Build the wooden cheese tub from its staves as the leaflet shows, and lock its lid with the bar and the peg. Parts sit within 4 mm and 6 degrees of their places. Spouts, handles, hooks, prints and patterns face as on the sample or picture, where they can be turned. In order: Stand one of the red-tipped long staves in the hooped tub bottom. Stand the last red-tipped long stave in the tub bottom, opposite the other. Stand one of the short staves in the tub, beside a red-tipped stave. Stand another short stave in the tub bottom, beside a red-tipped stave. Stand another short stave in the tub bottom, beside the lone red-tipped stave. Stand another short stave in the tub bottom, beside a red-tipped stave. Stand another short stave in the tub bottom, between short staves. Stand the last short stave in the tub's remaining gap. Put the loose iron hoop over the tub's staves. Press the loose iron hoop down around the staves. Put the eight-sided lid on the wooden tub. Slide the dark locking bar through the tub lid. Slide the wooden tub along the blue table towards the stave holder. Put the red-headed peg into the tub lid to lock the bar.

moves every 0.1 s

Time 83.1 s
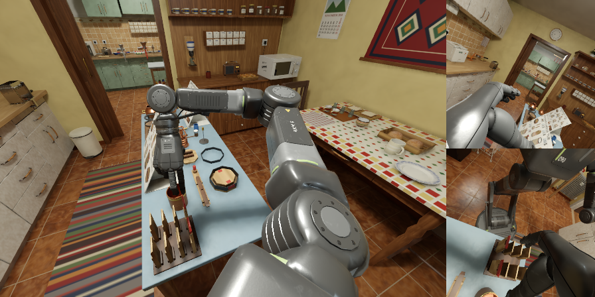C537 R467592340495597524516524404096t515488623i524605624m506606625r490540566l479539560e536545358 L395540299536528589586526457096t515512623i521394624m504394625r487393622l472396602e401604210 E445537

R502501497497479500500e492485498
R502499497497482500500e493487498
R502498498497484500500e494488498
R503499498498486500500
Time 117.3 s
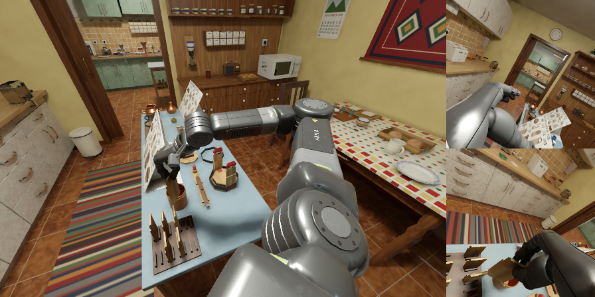C537 R455601346495600501404495527003t515536624i524554626m506555625r490543556l478542551e559552353 L395540299536528589586526457096t515512623i521394624m504394625r487393622l472396602e401604210 E445537

R516495545500519500500
R516495545500519500500
R517495545501519500500
R518494544501519499500
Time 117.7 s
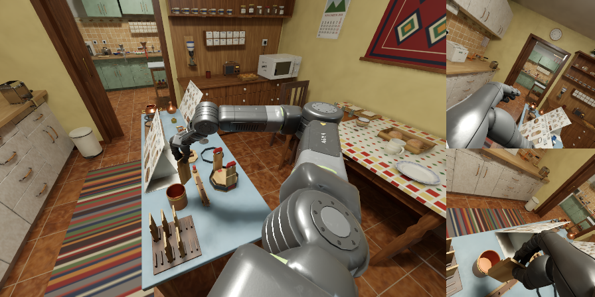C537 R463599368496600502416495554003t515536624i524554626m506555625r490543556l478542551e564554351 L395540299536528589586526457096t515512623i521394624m504394625r487393622l472396602e401604210 E445537

R521493543500520499500
R524493541500519500500
R528493540501519500500
R531493538501519500500
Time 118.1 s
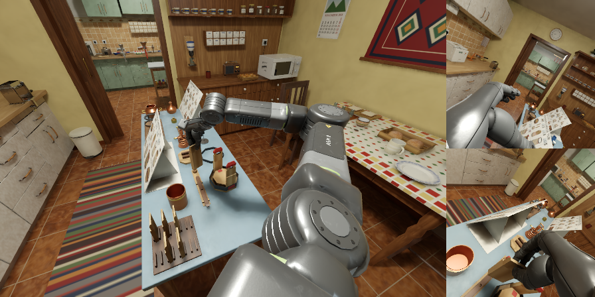C537 R473597386497600503435496575003t515536624i524554626m506555625r490543556l478542551e567554349 L395540299536528589586526457096t515512623i521394624m504394625r487393622l472396602e401604210 E445537

R532493536501519500500
R532493535501519500500
R532493535500519499500
R532493536500519499500
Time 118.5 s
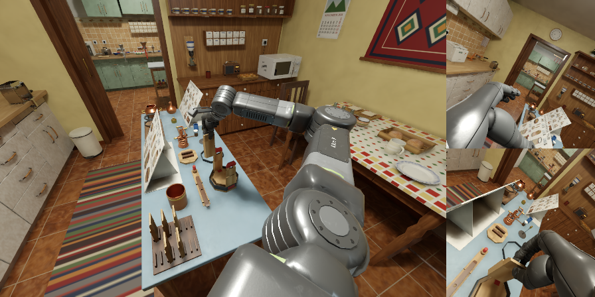C537 R486595402498600504458496590003t515536624i524554626m506555625r490543556l478542551e570555347 L395540299536528589586526457096t515512623i521394624m504394625r487393622l472396602e401604209 E445537

R532493536501519499500
R532495536501520500500
R532499536501520500500
R528511530500519500500
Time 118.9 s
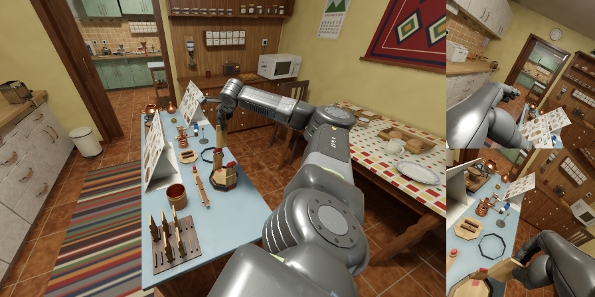C537 R499594418499600504485496599003t515536624i524554626m506555625r490543556l478542551e569555348 L395540299536528589586526457096t515512623i521394624m504394625r487393622l472396602e401604209 E445537

R521526522500519499500t504514496
R512539513501519499500e490497506 Le501500501
R505548505501518500500
R501550500501516500500
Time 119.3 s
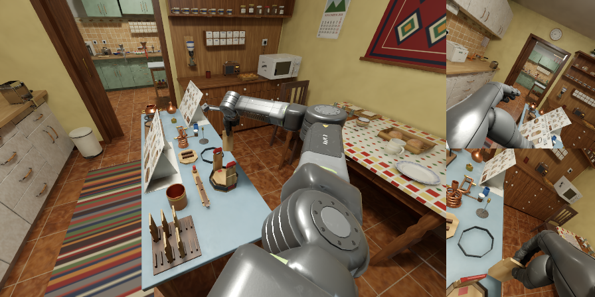C537 R505609425501600504511496599003t515536625i524554626m506555625r490543556l478542551e565555350 L394540299536528589586526457096t515512623i521394624m504394625r487393622l472396602e401604209 E445537

R500552498500513499500
R499542498500508500500
R500533498500504500500
R501520498
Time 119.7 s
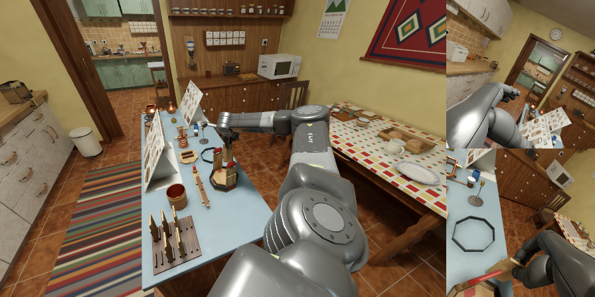C537 R505628424502600504524496597003t515536625i524554626m506555625r490543556l478542551e560556352 L394540299536528589586526457096t515512623i521394624m504394625r487393622l472396602e401604209 E445537

hold
hold
hold
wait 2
R500498498
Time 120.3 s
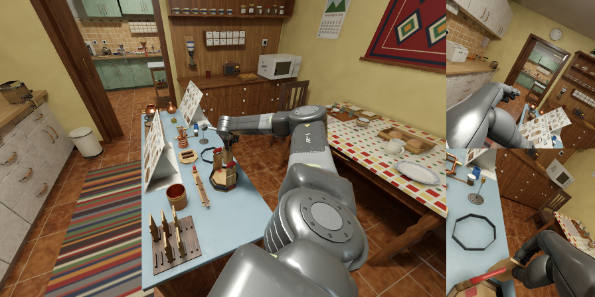C537 R505630424502600504524496597003t515536625i524554626m506555625r490543556l478542551e559556353 L394540299536528589586526457096t515512623i521394624m504394625r487393622l472396602e401604209 E445537

R500497498
hold
hold
hold
R499499492501503501500
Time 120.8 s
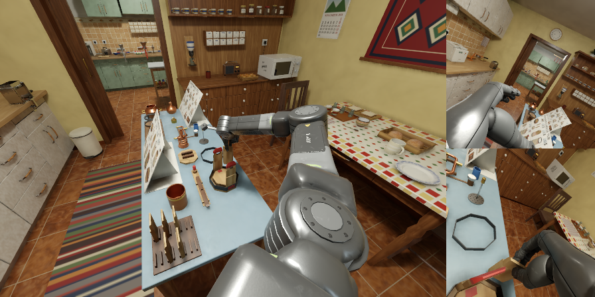C537 R505630424502600504524496597003t515536625i524554626m506555625r490543556l478542551e559556353 L394540299536528589586526457096t515512623i521394624m504394625r487393622l472396602e401604209 E445537

R498500486502504501500
R498502485502504501500
R498503489502503501500
R499505494
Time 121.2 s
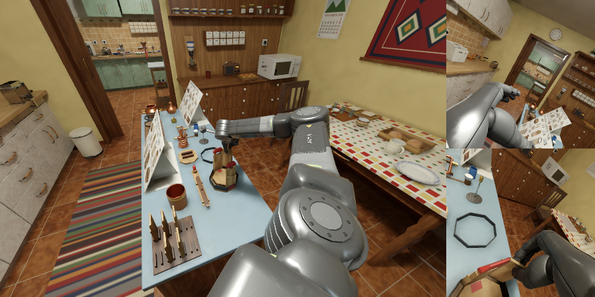C537 R504631420501600506529494596003t515536625i524554626m506555625r490543556l478542551e560557352 L394540299536528589586526457096t515512623i521394624m504394625r487393622l472396602e401604209 E445537

R500508497500500500500
R500511499
R500513499
R500513499
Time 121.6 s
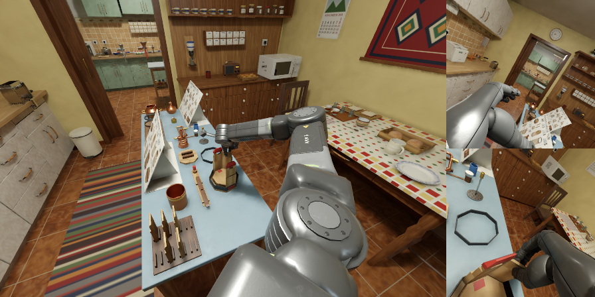C537 R504635419501600506529494595003t515536625i524554626m506555625r490543556l478542551e559558353 L394540299536528589586526457096t515512623i521394624m504394625r487393622l472396602e401604209 E445537

R501513499e493499504
R500508499
hold
hold
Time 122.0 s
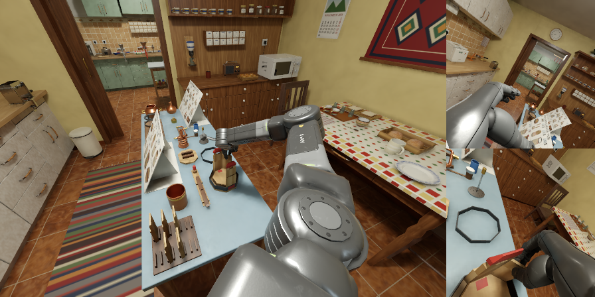C537 R504640419501600506529494595003t515536625i524554626m506555625r490543556l478542551e557557354 L395540299536528589586526457096t515512623i521394624m504394625r487393622l472396602e401604209 E445537

hold
Rt503511497i498494498m500496498
Rt501504499i499498499m500499499
Rt500499500i500501500m500501500
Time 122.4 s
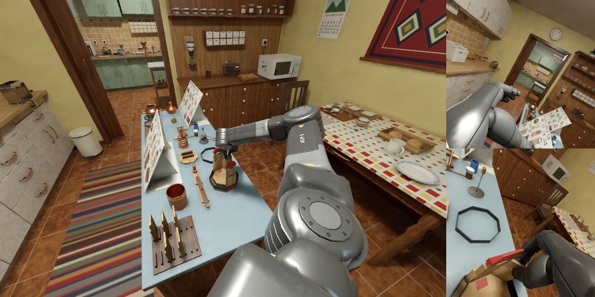C537 R504640419501600506529494595005t515535625i524555626m506556625r490543556l478542551e557557354 L395540299536528589586526457096t515512623i521394624m504394625r487393622l472396602e401604209 E445537

Rt500499500i500501500m500501500
Rt500498500i500502500m500502500
Rt500498500i500502500m500502500
Rt500495500i500507500m500506500r500499501l500499501
R500499499t500495500i500508500m500507500r500497503
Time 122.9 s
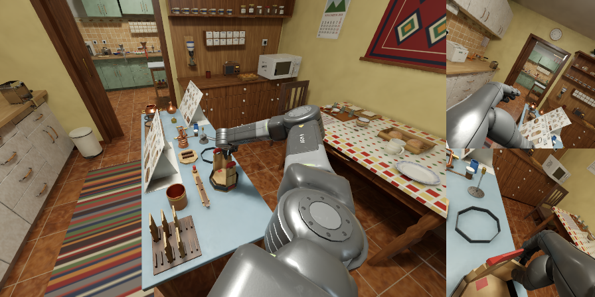C537 R504640419501600506529494595011t515532625i524558626m506559625r490542556l478542551e557557354 L395540299536528589586526457096t515512623i521394624m504394625r487393622l472396602e401604209 E445537

Ri500507499r500498506l501498505
Rt500499499r500499504l501499504
Ri500501500r500500503l501498504
Rr500500502l500499505
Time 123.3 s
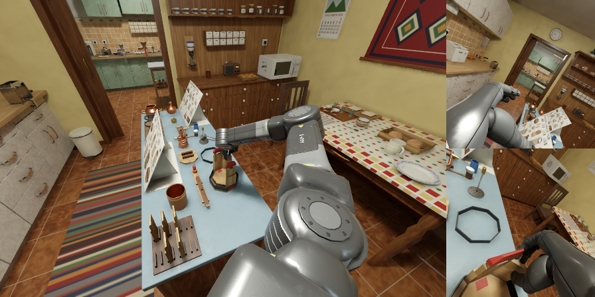C537 R504640420501600506529494595020t515529624i524565625m506564625r490540561l479540555e556557354 L395540299536528589586526457096t515512623i521394624m504394625r487393622l472396602e401604209 E445537

Rr500500502
Rr500500502
R501496498r500500502
R501487498r500500502
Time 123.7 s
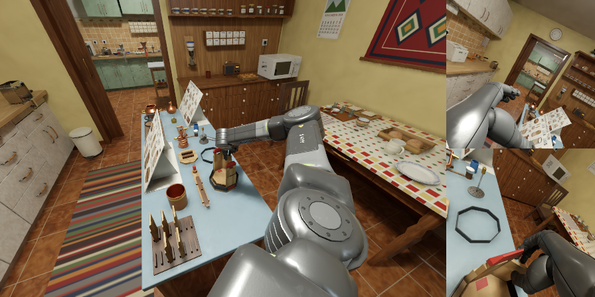C537 R504640419501600506529494595020t515529624i524564626m506564625r490540564l478539559e557557354 L395540299536528589586526457096t515512623i521394624m504394625r487393622l472396602e401604209 E445537

R500476498r500500502
R497462495500497499500
R494453491500492499500
R490457485500487498500
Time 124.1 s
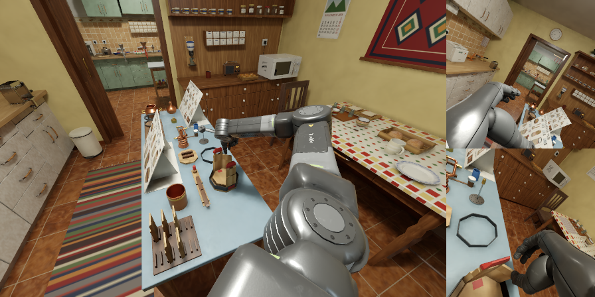C537 R503626418501600506524494597020t515529624i524564626m506564625r490540566l478539560e562556351 L395540299536528589586526457096t515512623i521394624m504394625r487393622l472396602e401604209 E445537

R486469481499484497500
R482480477499482496500
R480487475500481496500
R480493474500481496500
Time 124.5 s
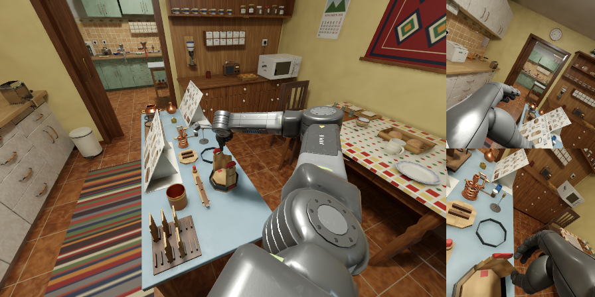C537 R497617409505600506499494600020t515529624i524564626m506564625r490540566l478539560e566556349 L394540299536528589586526457096t515512623i521394624m504394625r487393622l472396602e401604209 E445537

R480497474500481496500
R479501473500481497500
R479502473501481497500
R480503472501481497500
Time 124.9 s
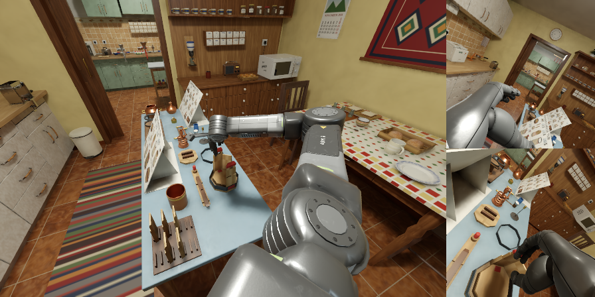C537 R488617399508599509472494596020t515529624i524564626m506564625r490540566l478539560e567556349 L395540299536528589586526457096t515512623i521394624m504394625r487393622l472396602e401604210 E445537

R479503472501481497500
R480503473501481497500
R480503473502481497500
R480503473502481497500
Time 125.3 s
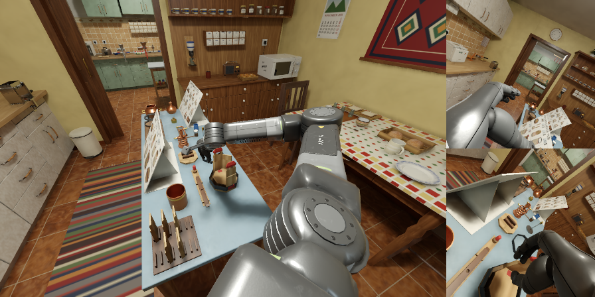C537 R480619388509599514447494584020t515529624i524564626m506564625r490540566l478539560e566556350 L395540299536528589586526457096t515512623i521394624m504394625r487393622l472396602e401604210 E445537

R480503473502482497500
R479503473502482497500e492497505
R480503472502481497500e491496504
R480503472502481498500e491496504 Le500499499
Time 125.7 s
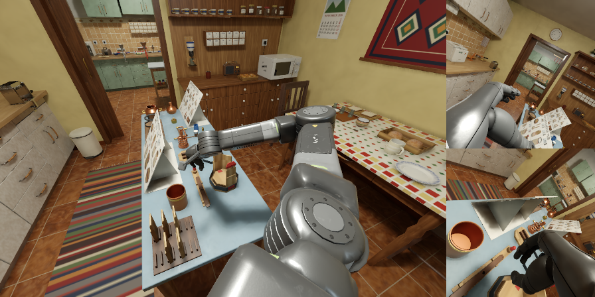C537 R471621378510598519426494567020t515529624i524564626m506564625r490540566l478539560e562556352 L395541299536528589586526457096t515512623i521394624m504394625r487393622l472396602e402604209 E445537

R481504472503481498500
R480503473503481498500
R480503473503481498500
R480503473503481499500
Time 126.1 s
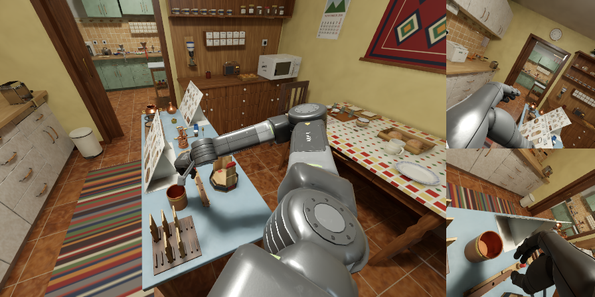C537 R464622369507597525412494548020t515529624i524564626m506564625r490540566l478539560e557555354 L395541299536528589586526457096t515512623i521394624m504394625r487393622l472396602e401604209 E445537

R481503473503481499500
R481503473503482499500
R481504472504481499500e483496505 Le499500500
R481503472504481499500
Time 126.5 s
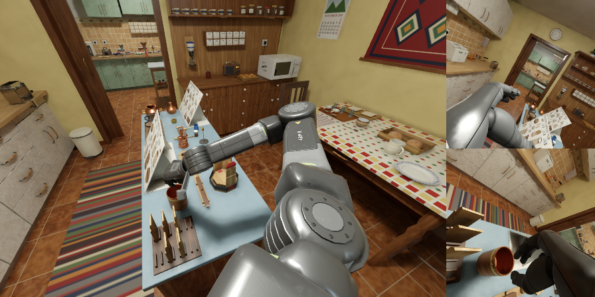C537 R456624358501595530403494522020t515529624i524564626m506564625r490540566l478539560e551555356 L395541299536528589586526457096t515512623i521394624m504394625r487393622l472396602e401604209 E445537

R481502473504481500500
R481503473503482500500
R481504473503482500500
R481504473503481501500
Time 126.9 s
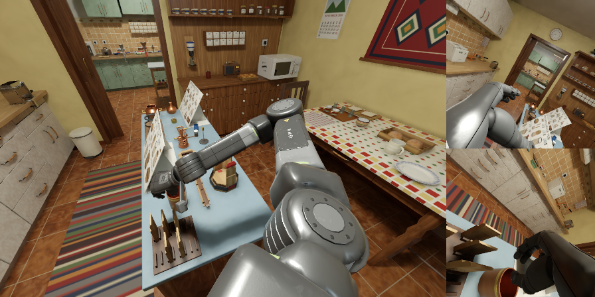C537 R447626346492593535400495492020t515529624i524564626m506564625r490540566l478539560e543554358 L395540299536528589586526457096t515512623i521394624m504394625r487393622l472396602e401604209 E445537

R481504473504481501500e478497503
R479505470503483501500
R477506468503484501500
R480508472502490501500
